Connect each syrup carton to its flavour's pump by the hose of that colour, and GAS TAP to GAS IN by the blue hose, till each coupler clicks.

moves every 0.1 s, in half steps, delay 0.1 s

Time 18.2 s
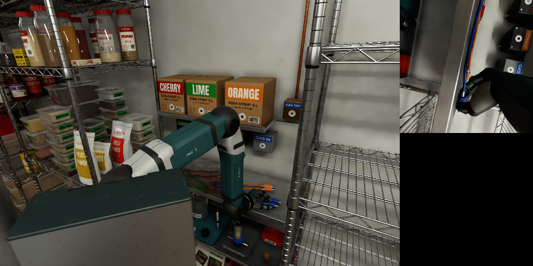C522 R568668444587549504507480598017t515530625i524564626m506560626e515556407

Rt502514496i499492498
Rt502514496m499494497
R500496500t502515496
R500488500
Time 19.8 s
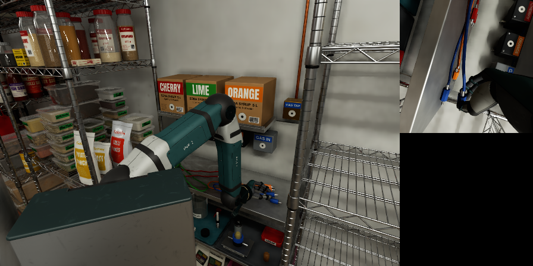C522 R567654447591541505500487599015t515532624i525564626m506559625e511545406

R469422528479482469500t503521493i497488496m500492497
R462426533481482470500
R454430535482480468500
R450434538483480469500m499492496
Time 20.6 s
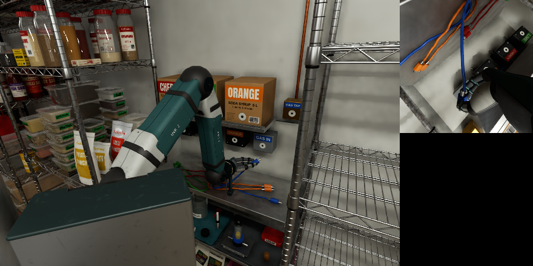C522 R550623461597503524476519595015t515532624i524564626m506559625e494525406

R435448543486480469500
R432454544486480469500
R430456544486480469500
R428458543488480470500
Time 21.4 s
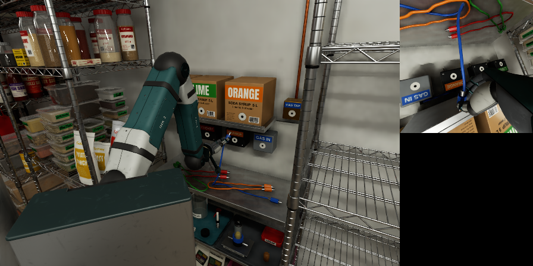C522 R522602479580470552466549581015t515532624i524564626m506559625e477516407

R435446543493484473500
R439440540495486476500
R444434539498486480500
R448428537499488483500
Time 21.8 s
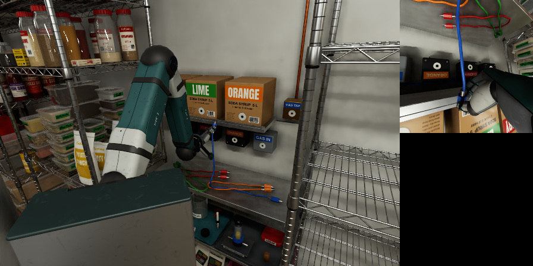C522 R509591488566458562468559574015t515532624i524564626m506559625e469511404

R452424534498488485500
R457420530498490487500
R461414526500492493500i498487496m500493498
R473408519500494496500
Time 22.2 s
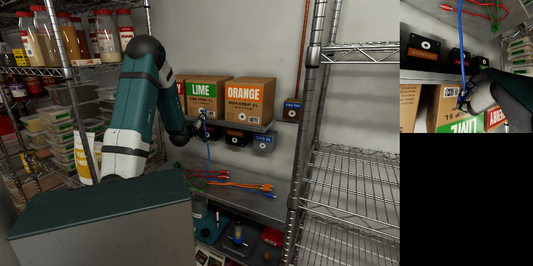C522 R498573496556452568469564571015t515532624i524564626m506559625e462503393

R483406513500496500500
R490404508501498503500
R495402504501498505500
R500402504500500507500
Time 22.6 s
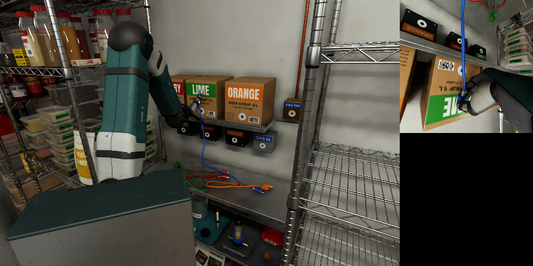C522 R495554499554452569467563570015t515532624i524564626m506559626e458496379

R502402504498500508500
R505400503494500510500
R508400502491502511500
R511400504487502513500
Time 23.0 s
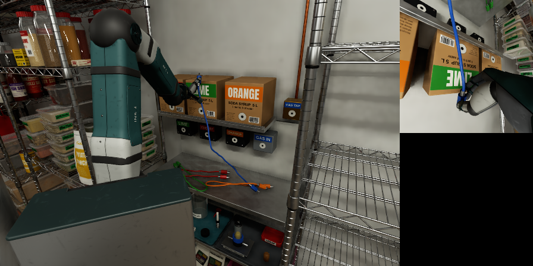C522 R496534499557457570464563569015t515532624i524564626m506559626e455493367

R514402508485502514500
R514408508483502513500
R513420505484502511500
R508444502488502509500
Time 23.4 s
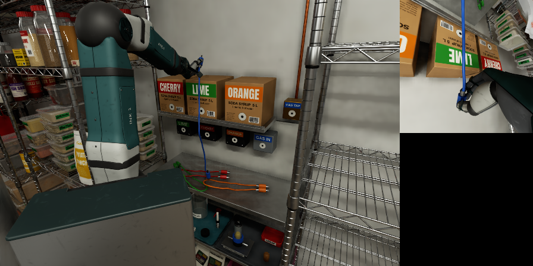C522 R498517501561468572459566563015t515532624i524564626m506559626e454493362

R504476500
R502496501
hold
hold
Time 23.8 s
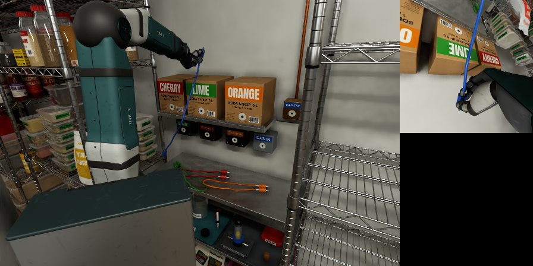C522 R499510501563475573457568560015t515532624i524564626m506559626e453493362

hold
hold
hold
hold
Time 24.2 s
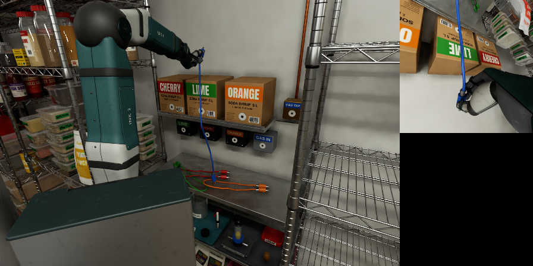C522 R499510501563475573458568560015t515532624i524564626m506559626e453493362

hold
hold
hold
hold
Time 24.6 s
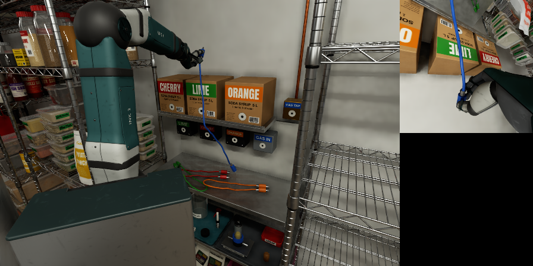C522 R499510501563475573458568560015t515532624i524564626m506559626e453493362

hold
hold
hold
hold
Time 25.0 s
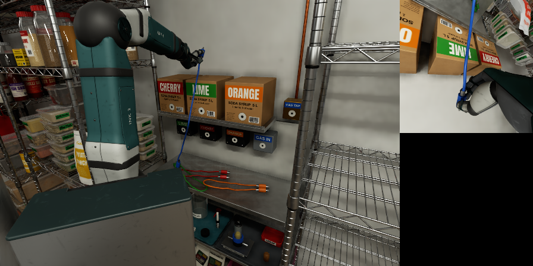C522 R499510501563475573458568560015t515532624i524564626m506559626e453493362

hold
hold
hold
hold
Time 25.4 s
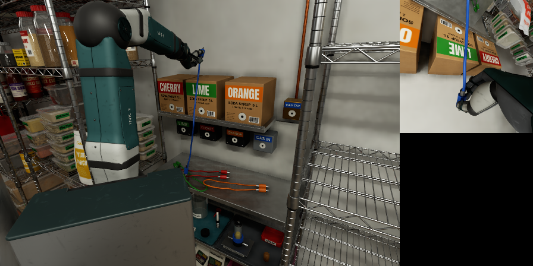C522 R499510501563475573458568560015t515532624i524564626m506559626e453493362

hold
hold
hold
hold
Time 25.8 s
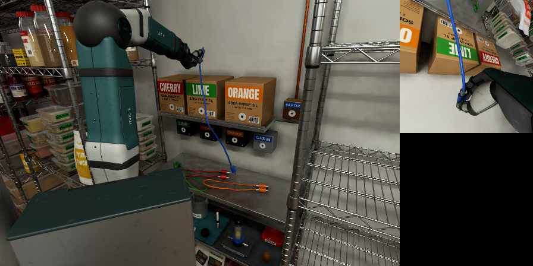C522 R499510501563475573458568560015t515532624i524564626m506559626e453493362

hold
hold
hold
hold
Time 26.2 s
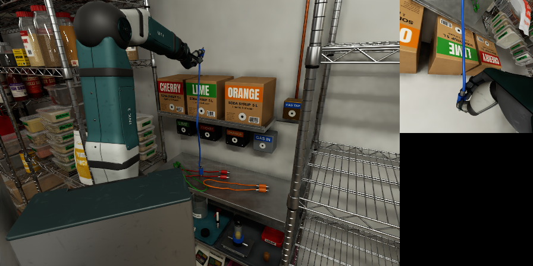C522 R499510501563475573458568560015t515532624i524564626m506559626e453493362

Rt502520493i498486495m500493497
hold
hold
hold
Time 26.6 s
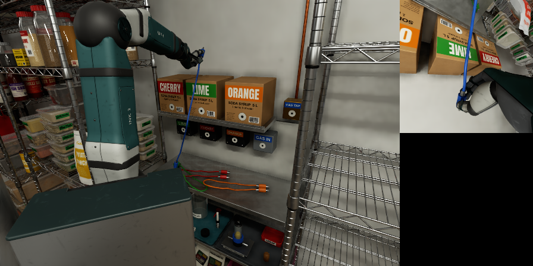C522 R499510501563475573458568560015t515532624i524564626m507559626e453493362

hold
hold
hold
hold
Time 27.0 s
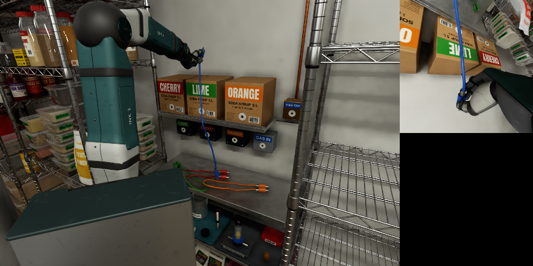C522 R499510501563475573458568560015t515532624i524563626m507559626e453493362

hold
hold
hold
hold
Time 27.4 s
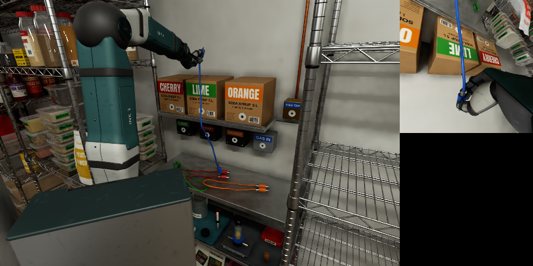C522 R499510501563475573458568560015t515532624i524563626m507559626e453493362

hold
hold
hold
hold
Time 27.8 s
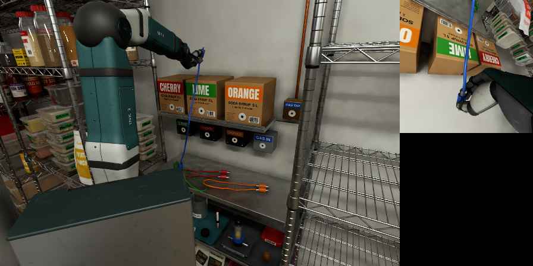C522 R499510501563475573458568560015t515532624i524563625m507559626e453493362

hold
hold
hold
hold
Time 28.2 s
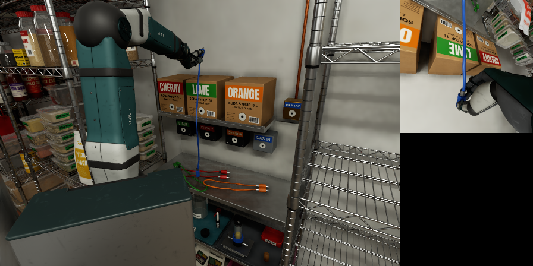C522 R499510501563475573458568560015t515532624i524563625m507559626e453493362

hold
hold
hold
hold
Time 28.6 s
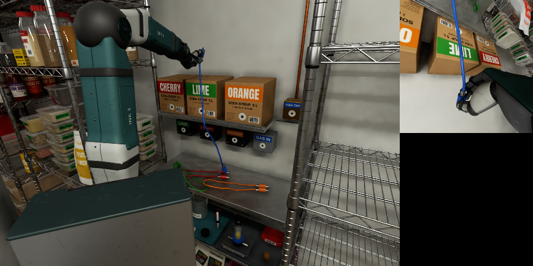C522 R499510501563475573458568560015t515532624i524563625m507559626e453493362

hold
hold
hold
hold
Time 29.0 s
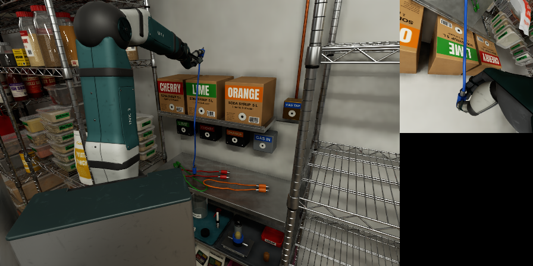C522 R499510501563475573458568560015t515532624i524563625m507559626e453493362

hold
hold
hold
hold
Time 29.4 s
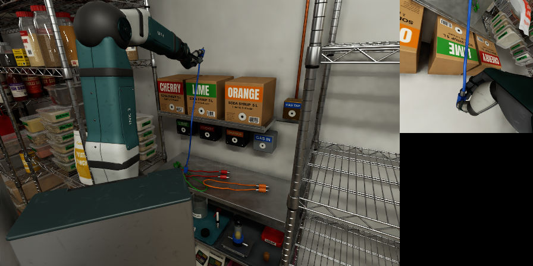C522 R499510501563475573458568560015t515532624i524563625m507559626e453493362

hold
hold
hold
hold
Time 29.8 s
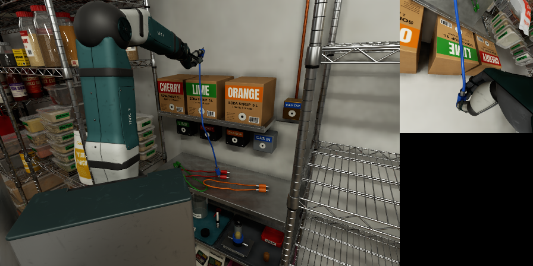C522 R499510501563475573458568560015t515532624i524563625m507559626e453493362

hold
hold
R500500496498500499500
R515502471489504498500
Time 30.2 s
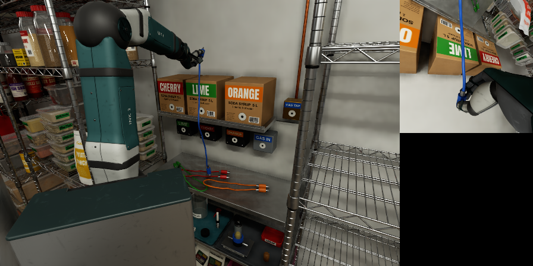C522 R499510501563475573458568560015t515532624i524563625m507559626e453493362

R530502441476506497500
R543502419467508497500
R550504408464510497500
R552506408462510498500
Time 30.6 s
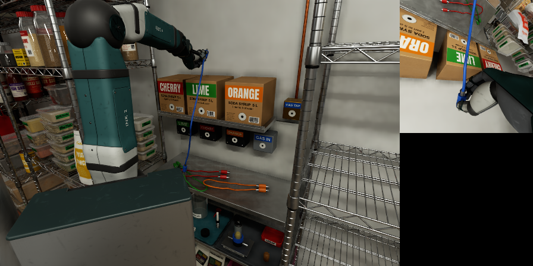C522 R504511491565484574461576552015t515532624i524563625m507559626e452492355

R555506407461512500500
R558508406461512503500
R561516408463512504500
R568532420467514504500
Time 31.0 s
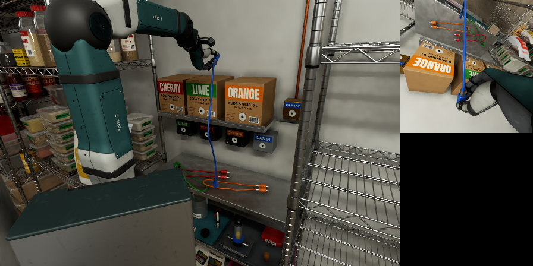C522 R514514472570502571464588532015t515532624i524564626m507559626e449492348

R574546430474516505500
R577556436475516506500
R579556437475516506500
R580556436476516509500
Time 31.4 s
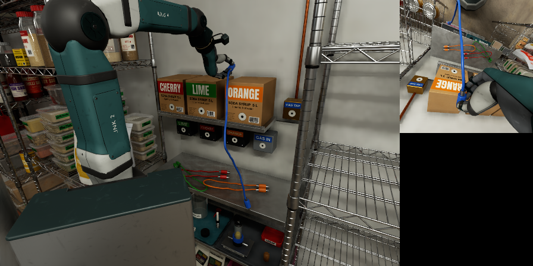C522 R528523458576518562464592518015t515532624i524564626m507559626e448492349

R579558437476516509500
R581562450479514508500
R583564466481512509500
R586568493486510508500
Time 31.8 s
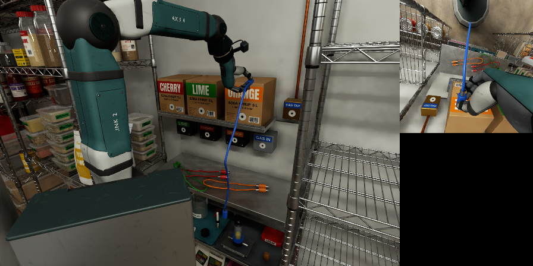C522 R542535446580531551460591507015t515532624i524564626m507559626e452492354

R587570519490506506500
R586570532492504505500
R582570535494504503500
R581570536494502503500
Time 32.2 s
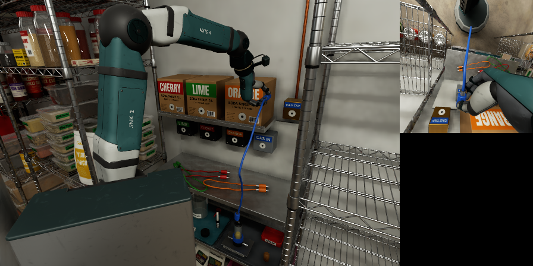C522 R559549448581540544455589502015t515532624i524564626m507559626e465494367

R581570536494502503500
R578568544494500503500t503519494
R574564551495500504500
R567556556496498502500
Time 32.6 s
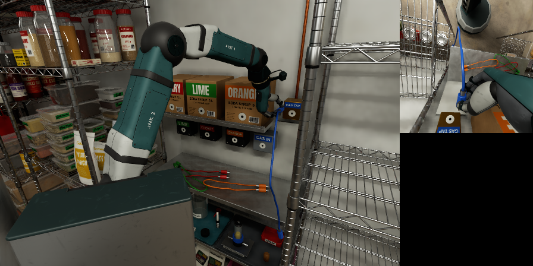C522 R576564456580544541453588498015t515532624i524564626m507559626e481502380

R560548556497498501500
R547532551
R533520543500498500500
R516506524
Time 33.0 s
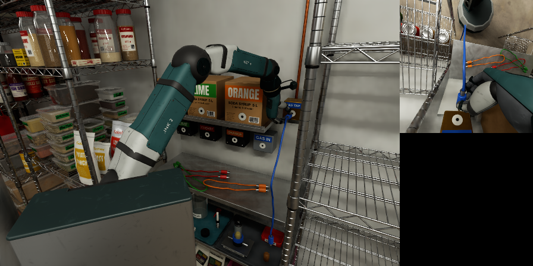C522 R589574468578547541451587495015t515531625i524564626m507559625e495516393

R505502508
hold
hold
hold
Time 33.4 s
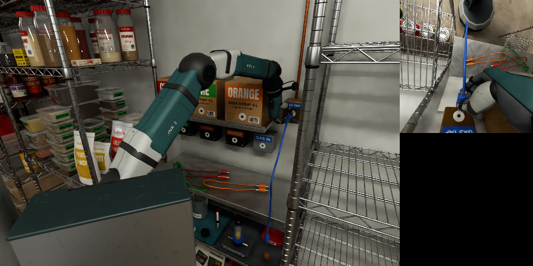C522 R590575470578546541451587495015t515531625i524564626m507559625e496517394

hold
hold
hold
hold
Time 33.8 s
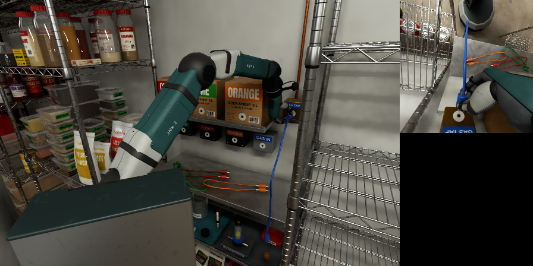C522 R590575470578546541451587495015t515531625i524564626m507559625e496517394

hold
hold
hold
R499498502
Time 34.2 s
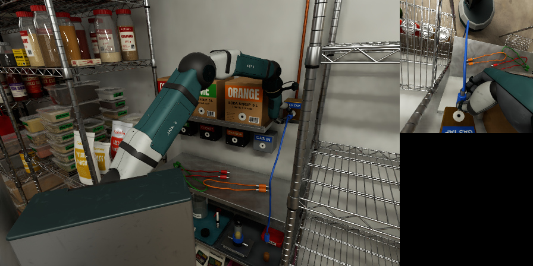C522 R590575470578546541451587495015t515531625i524564626m507559625e496517394

R501498503
R501498505
R505498508
R505498508
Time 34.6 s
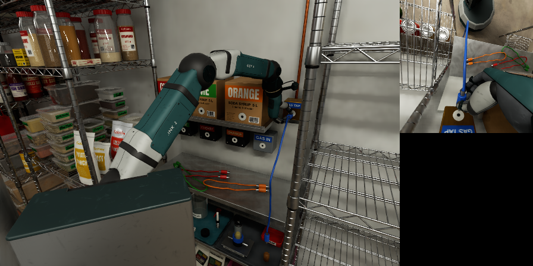C522 R590575471578546541451587495015t515531625i524564626m507559625e497518395

R505500508
R505500508
R505500508
R505500508
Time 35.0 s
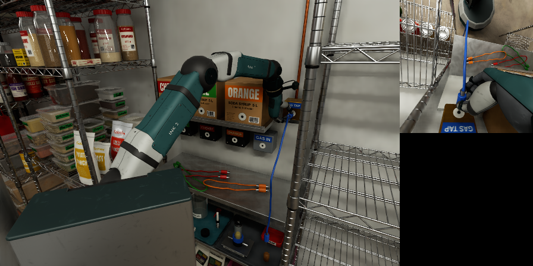C522 R591574472578546541451587495015t515531625i524564626m507559625e498519396

R505498508
R505498508
R505500508
R505502508
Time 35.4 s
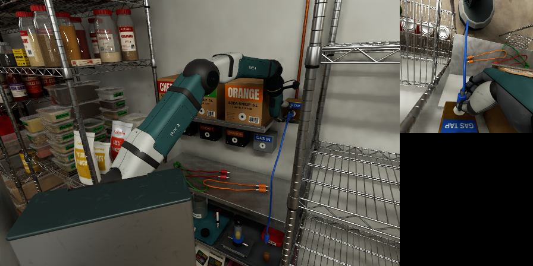C522 R592574474578546541451587495015t515531625i524564626m507559625e499521397

R500500500
Rt500519494m499495498
hold
hold
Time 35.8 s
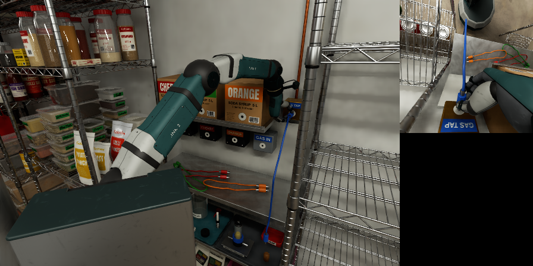C522 R592574474578546542451587495015t516531625i524564626m506559625e499522397

hold
hold
R502500501
R505500503499500502500t502521492i498485494m500494497
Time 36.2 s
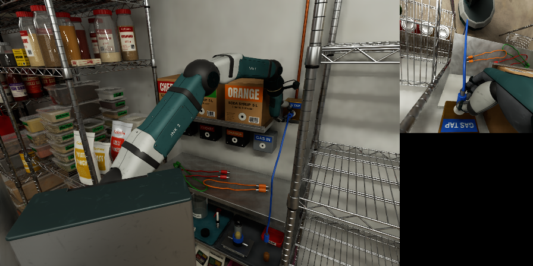C522 R592574474578546542451587495015t515531625i524564626m506559625e499522397

R506500506t502522492
R506502506
R505504508t501521493
R504504509
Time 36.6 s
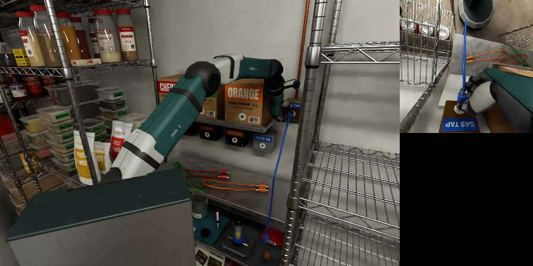C522 R593574474578547541450587495015t515532624i524564625m506559625e500523398

hold
R505504508
hold
hold
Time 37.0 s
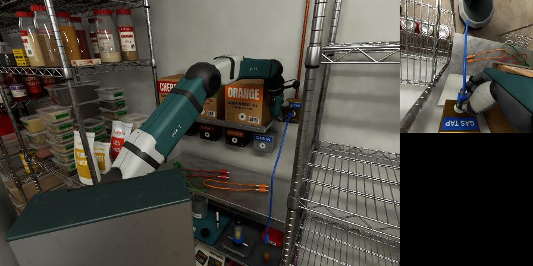C522 R593574475578547541451587495015t515532624i524564625m506559625e500524399

hold
hold
R504502505t501525491i497483494m500492497
R508502507t502529488i497480493m500489496
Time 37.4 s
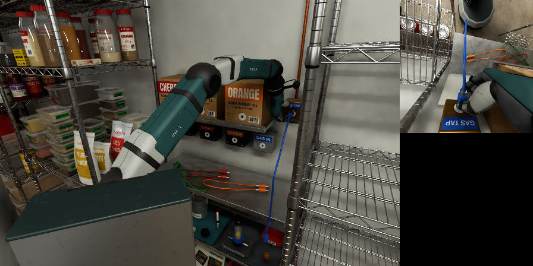C522 R593574475578547541451587495015t515532624i524564625m506559625e500524399

R510502511t502530487i496480492m499489495
R512504514m499488495
R511506516t502529488i496479492
R513506517
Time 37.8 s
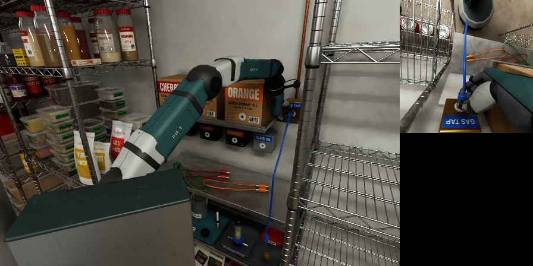C522 R594574476578547541450587495014t516533624i524565625m506560625e501526400

R514504520
R513504522t502531486i496481494m499485492
hold
hold
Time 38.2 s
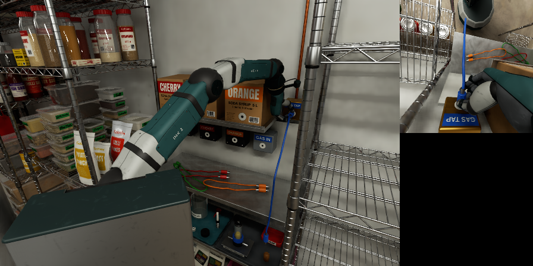C522 R594574477578547541450587495013t517535624i526566626m506560626e502528401

hold
hold
hold
hold
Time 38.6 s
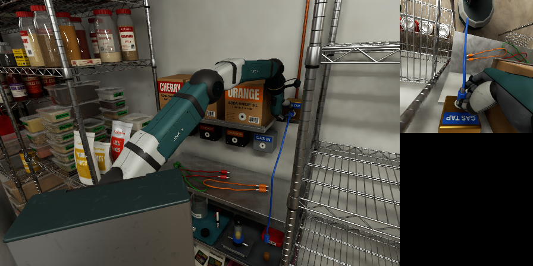C522 R595574478578547541450587495013t518536623i526567626m506560626e502528401

hold
hold
hold
hold
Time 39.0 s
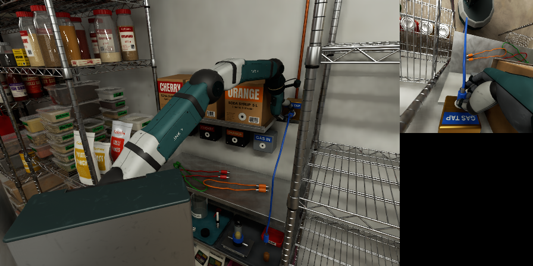C522 R595574478578547541450587495013t518536623i526567626m506560626e502528401

hold
R501504503t500516494i497488497m500491496
R496500495t500502500i500499500m500499500
R497500494499500502500t500498500i500502500m500502500
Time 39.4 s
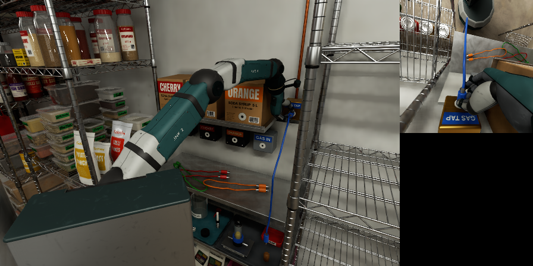C522 R595574478578547541450587495013t518535623i526567626m506560626e502528401

Rt500497500i500504500m500505500
R498500496t500493500i499507499m500511500
R497496494t499491500i499505499m500510500
R489480472500502500500t498492500i498500499m501506499
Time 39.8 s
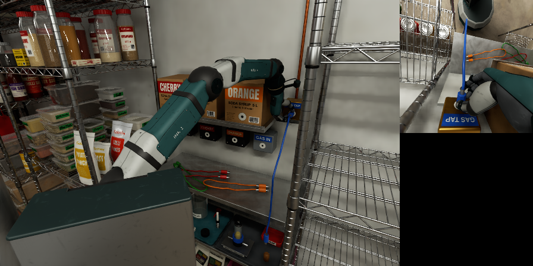C522 R594574477578548541450586495025t518529624i526572626m506567626e501526400

R479462446502506501500t498496501i499497500m501501500
R473448419506518501500
R472448407510528503500t499500500i500496499m500499500
R466444401512534507500i500492499
